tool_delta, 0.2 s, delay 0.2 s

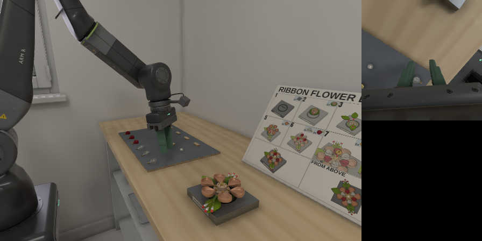R -47 260 622, 12 99 -6, -40 0 -92, 30. Base. Camera 346, 0 27 96, 100 1 0

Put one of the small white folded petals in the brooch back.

R441472510507486416500 B500500500
